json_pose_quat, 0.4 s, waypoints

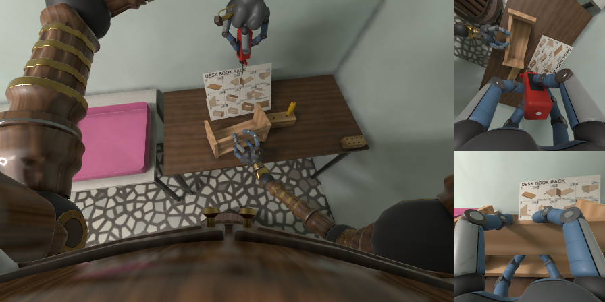R 621 -67 142, 89 45 -1, 28 -59 -76, 93, tips 0 -58 177, 43 -22 173, -10 54 176, -48 22 174. L 736 -47 606, 10 2 -99, 12 99 4, 28, tips 0 24 176, 12 -15 170, -26 -24 175, -34 14 179. Base. Camera 99 0 1075, 42 1 -91, 2 -100 0
{"right": {"position": [0.621, -0.067, 0.142], "rotation": [0.433, -0.696, 0.141, -0.555], "gripper": 0.093, "thumb": [0.000, -0.058, 0.177], "index": [0.043, -0.022, 0.173], "middle": [-0.010, 0.054, 0.176], "ring": [-0.048, 0.022, 0.174]}, "left": {"position": [0.736, -0.047, 0.606], "rotation": [0.048, 0.061, 0.997, 0.015], "gripper": 0.028, "thumb": [0.000, 0.024, 0.176], "index": [0.012, -0.015, 0.170], "middle": [-0.026, -0.024, 0.175], "ring": [-0.034, 0.014, 0.179]}, "base": [0.000, 0.000, 0.000]}

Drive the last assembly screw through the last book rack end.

{"right": {"position": [0.621, -0.067, 0.141], "rotation": [0.418, -0.702, 0.118, -0.565], "gripper": 0.078, "thumb": [-0.002, -0.029, 0.167], "index": [0.017, -0.009, 0.163], "middle": [0.022, 0.012, 0.156], "ring": [-0.011, 0.008, 0.157]}, "left": {"position": [0.736, -0.045, 0.607], "rotation": [0.049, 0.061, 0.997, 0.015], "gripper": 0.014, "thumb": [0.002, -0.006, 0.156], "index": [-0.014, -0.005, 0.150], "middle": [-0.008, 0.020, 0.143], "ring": [0.021, 0.007, 0.140]}}
